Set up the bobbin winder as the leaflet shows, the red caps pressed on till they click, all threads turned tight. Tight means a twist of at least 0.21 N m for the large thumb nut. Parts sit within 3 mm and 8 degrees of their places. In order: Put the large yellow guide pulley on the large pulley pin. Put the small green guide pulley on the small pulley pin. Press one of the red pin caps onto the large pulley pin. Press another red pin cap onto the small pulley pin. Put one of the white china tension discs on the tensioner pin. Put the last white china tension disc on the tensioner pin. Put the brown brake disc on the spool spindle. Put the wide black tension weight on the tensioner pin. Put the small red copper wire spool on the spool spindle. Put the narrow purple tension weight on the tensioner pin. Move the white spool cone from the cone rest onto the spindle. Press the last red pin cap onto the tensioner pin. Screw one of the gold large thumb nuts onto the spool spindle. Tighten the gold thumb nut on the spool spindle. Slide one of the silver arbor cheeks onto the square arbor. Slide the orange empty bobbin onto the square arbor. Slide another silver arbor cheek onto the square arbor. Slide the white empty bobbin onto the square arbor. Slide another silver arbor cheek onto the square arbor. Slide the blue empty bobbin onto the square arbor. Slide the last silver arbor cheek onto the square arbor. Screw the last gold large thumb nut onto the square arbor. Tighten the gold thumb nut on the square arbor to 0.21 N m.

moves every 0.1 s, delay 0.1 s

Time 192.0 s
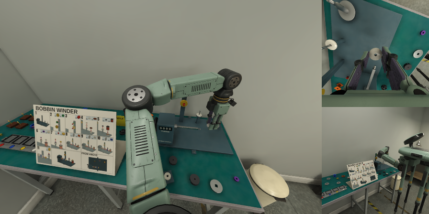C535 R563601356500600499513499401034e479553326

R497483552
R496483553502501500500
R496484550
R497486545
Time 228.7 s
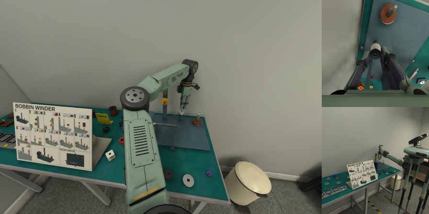C535 R533603393498600501513501401028e475555325

R500513500
R500515500
R500514500
R500509500
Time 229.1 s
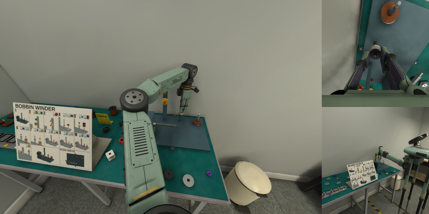C535 R533609393498600501513501401028e474558326

hold
hold
R500500500500500500513
hold
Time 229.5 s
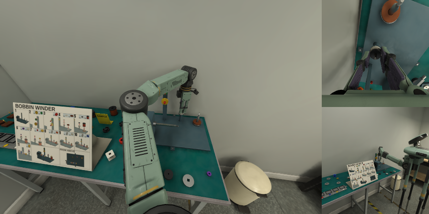C535 R533611393498600501513501401028e473558326

hold
hold
hold
hold
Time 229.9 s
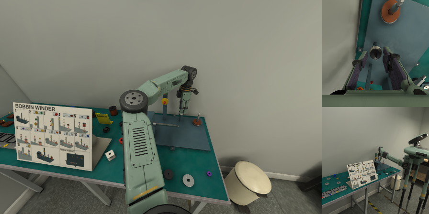C535 R533611393498600501513501401041e473558326

R500498500
R500490500
R500480500500500500529
R500467497
R498460493500501500500
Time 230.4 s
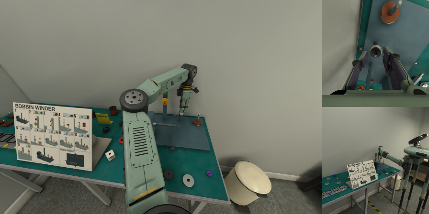C535 R533605393498600501513501401045e475555325

R493455482500502500500
R488456472500503500500
R486458466500503500500
R485459464499503500500
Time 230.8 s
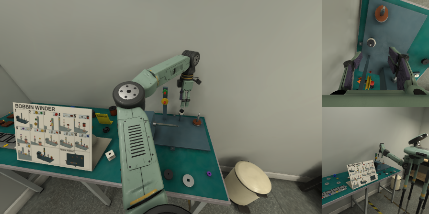C535 R529587385498600502509502400070e469545319

R484459462499504500500
R482460462499504500500
R476463465499504500500
R468467469499504500500
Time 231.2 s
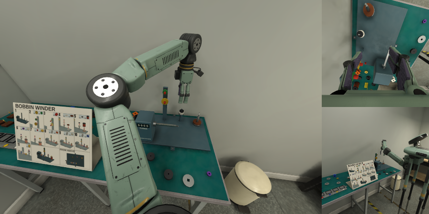C535 R524572371498600502505502400070e461538312

R457473476499504501500
R450480483499504501500
R445488491499504500500e471500475
R442495497499504500500
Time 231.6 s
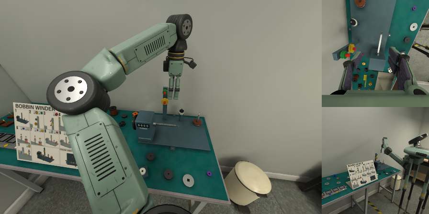C535 R505560360498600502498502400070e447535298

R441499501499504500500
R441500503499504500500
R443500503500503500500
R443500503500503501500
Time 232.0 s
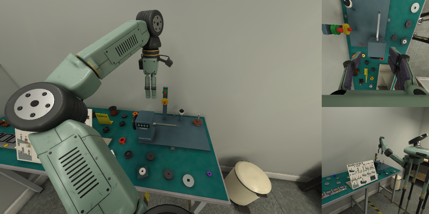C535 R484559361499600502493502400070e439538293

R446500503500503501500
R449501503500503501500e489502486
R462501502500503500500e493499490
R474500501
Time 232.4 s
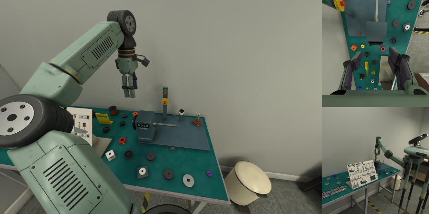C535 R459559362499600502488502401070e432540286

R488500500
R496500500500500501500
hold
hold
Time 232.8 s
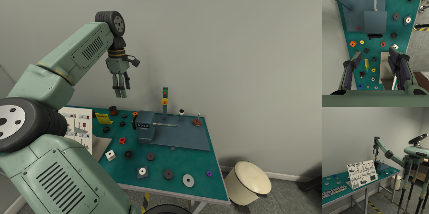C535 R454559362499600502487501401070e432541285

hold
B503505500
B507513500
B512523500
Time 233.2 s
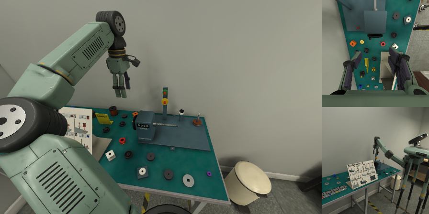C535 R455559362498600502487502401070e430541286

B516530500
B519536500
B520537500
B519535500
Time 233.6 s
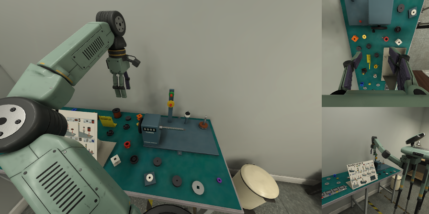C535 R455559362498600502487502401070e432541285

B517532500
B514525500
B509517500
hold
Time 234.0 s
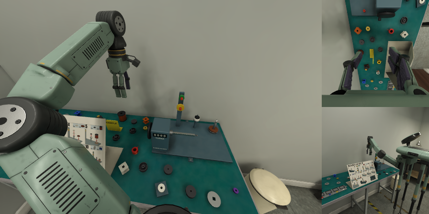C535 R455559362498600502487501401070e431541285

hold
R501499499
hold
hold
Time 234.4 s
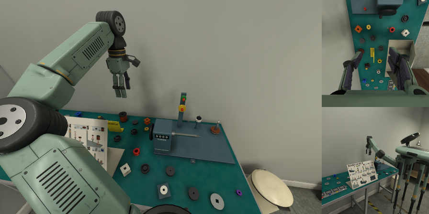C535 R455559362498600502487502401070e431541285

hold
hold
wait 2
R500502502500501500500
R500508507499503499500e502501504
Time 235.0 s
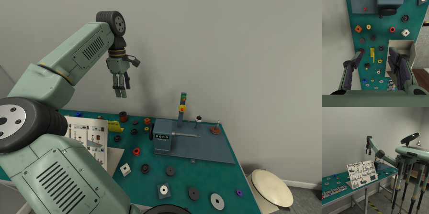C535 R455560362498600502486501401070e432541285

R499518513498507497500e503502507
R498526519497510495500e504504510
R496534525497513494500e506506514
R494542530497515494500e508507517
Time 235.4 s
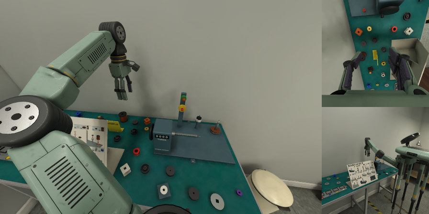C535 R454570370504600497473499404070e434542290

R491547531498517494500e509508518
R486550532500517495500e509508518
R481551531502517496500e510509518
R477550531504518498500e511509518
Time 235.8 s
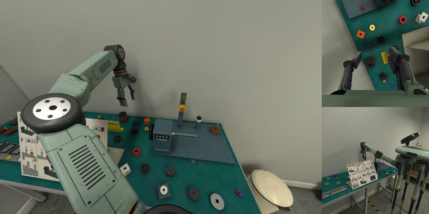C535 R448590383511599494451500413070e438546298

R473547529505518500500e511509517
R470540525506517502500e510507515
R469533522506515504500e510506513
R471526518506513505500e508505511
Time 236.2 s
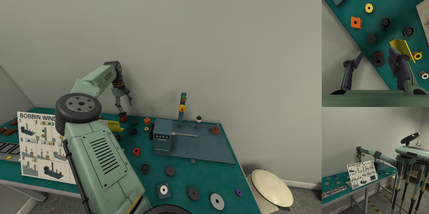C535 R437607393509600498431504427070e443550305

R474519515505512506500e507504509
R479512511504509505500e506502505
R485507508503506504500e504501504
R493503504502503502500e501500501
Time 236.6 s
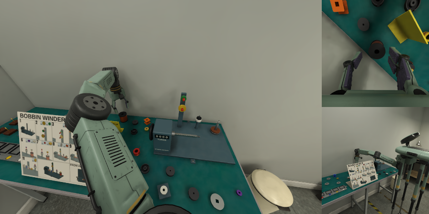C535 R428613398502600502422503437070e445552308

hold
hold
hold
hold
R500506500
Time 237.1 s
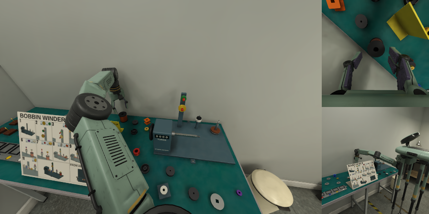C535 R427613399502600503421503438070e445552308

R500513499e492509498
R500519499e490513499
R499521500e491514499
R500521500500500501500e493512500
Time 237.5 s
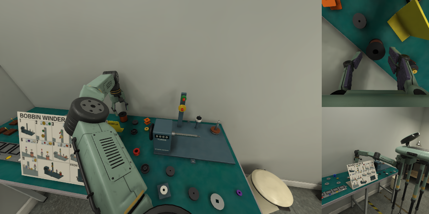C535 R427620399502600503421503438070e442556308

R500519500
R500514500
R500511500
hold
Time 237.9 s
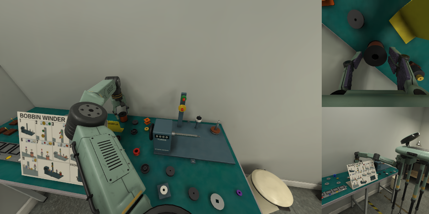C535 R427626399501600503421503438070e441558308

hold
hold
R500500500500500500480
hold
hold
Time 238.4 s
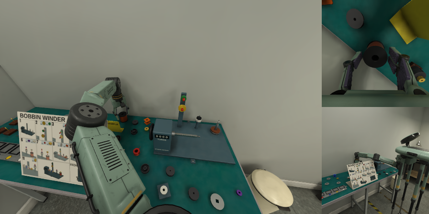C535 R427627399501600503421503438068e441559308

hold
hold
hold
hold
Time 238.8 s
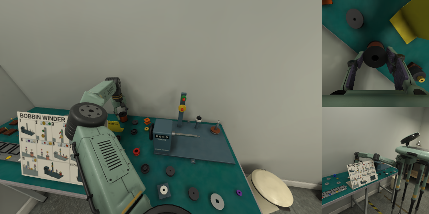C535 R427627399501600503421502438057e441559308

R500500500500500500490
hold
hold
hold
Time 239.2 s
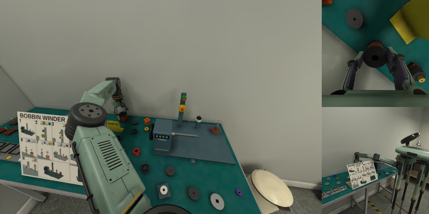C535 R427627399501600503421502438056e441559308

hold
R500490500
R500479500
R502461499
R506449495e502483494
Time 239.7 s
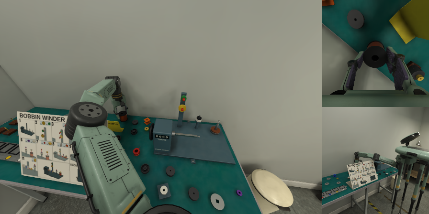C535 R427624398501600503421502438056e441558307

R516449486e493480484
R526456477e485481475
R535466469e479486470
R539471467e478495471
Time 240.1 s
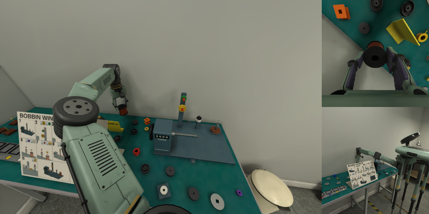C535 R435604392500600503421502438056e437549298

R540474466e481498474
R541475465e484501479
R541475466
R542475468
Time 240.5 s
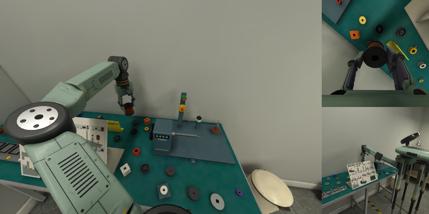C535 R451594378500600504421502438056e430547288

R543475469e497494490
R544474468e498496493
R544475470e502491495
R544475472e507484496
